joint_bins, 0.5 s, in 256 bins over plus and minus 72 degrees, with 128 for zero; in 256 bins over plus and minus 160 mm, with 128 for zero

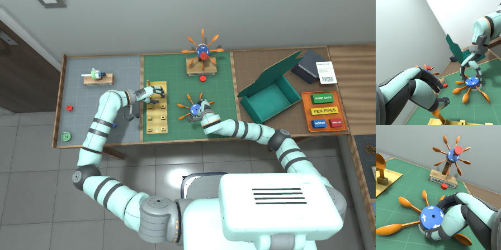R joints 58 12 -58 97 46 -111 140, 492 86 30, 13 37 -92, 94 -35 -1, 49, tips 10 10 105, 19 72 105, 3 71 106. L joints 36 66 -23 91 143 -63 -30, 519 253 126, 2 -53 -85, -55 71 -45, 21, tips 13 -22 104, 18 -56 105, 3 -56 105. Torso joints 225. Base. Camera 161 147 967, 27 -1 -96, -5 -100 0

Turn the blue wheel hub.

127 125 129 127 127 122 133 170 127 117 129 129 137 128 128 134 128 131 130 117 119 125 150 167 69 128 128 128 128 128 128 128 128 128 128 128 128 128
